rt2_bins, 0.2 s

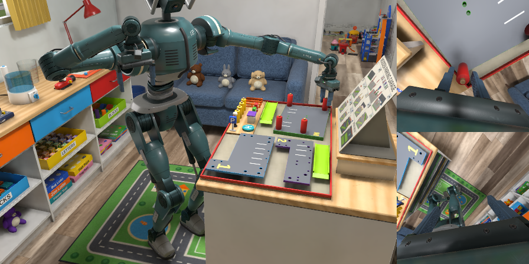R 239 -313 347, 0 -1 -100, -19 -98 1, 110. L 488 607 72, 0 0 -100, -94 34 0, 40. Base. Camera 1329 -993 800, -66 59 -46, 68 74 -3

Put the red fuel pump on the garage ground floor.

0 128 128 128 128 128 128 0 128 128 129 128 128 128 158 128 128 128
